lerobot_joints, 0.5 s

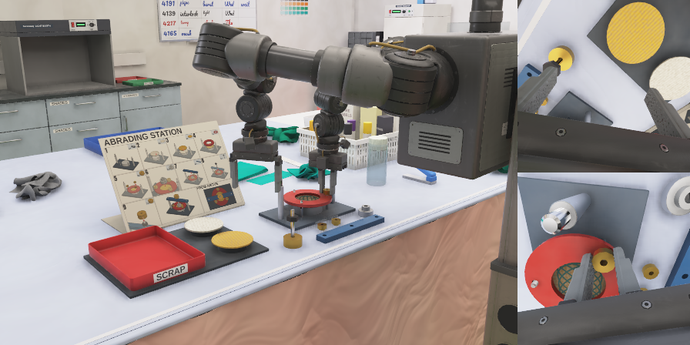R joints 93 6 -122 80 -59 8 61, 555 -95 77, 0 0 -100, -97 -25 0, 25. L joints 102 31 -114 103 -70 6 98, 519 234 172, 0 0 -100, 90 44 0, 110. Torso joints 788. Base. Camera -500 1137 596, 72 -64 -28, -67 -74 -2
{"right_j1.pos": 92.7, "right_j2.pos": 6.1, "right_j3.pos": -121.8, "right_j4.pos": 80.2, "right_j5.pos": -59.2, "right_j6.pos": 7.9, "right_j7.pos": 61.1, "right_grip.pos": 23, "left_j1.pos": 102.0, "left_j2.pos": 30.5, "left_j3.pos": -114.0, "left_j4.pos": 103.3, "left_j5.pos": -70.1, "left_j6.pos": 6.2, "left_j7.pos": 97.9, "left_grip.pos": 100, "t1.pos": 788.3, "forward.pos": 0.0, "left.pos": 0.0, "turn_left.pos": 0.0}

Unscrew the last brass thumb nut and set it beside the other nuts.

{"right_j1.pos": 96.9, "right_j2.pos": 3.6, "right_j3.pos": -129.7, "right_j4.pos": 82.0, "right_j5.pos": -51.8, "right_j6.pos": 11.9, "right_j7.pos": -3.5, "right_grip.pos": 13, "left_j1.pos": 102.3, "left_j2.pos": 30.7, "left_j3.pos": -113.9, "left_j4.pos": 103.5, "left_j5.pos": -70.3, "left_j6.pos": 6.4, "left_j7.pos": 98.0, "left_grip.pos": 100, "t1.pos": 785.7, "forward.pos": 0.0, "left.pos": 0.0, "turn_left.pos": 0.0}
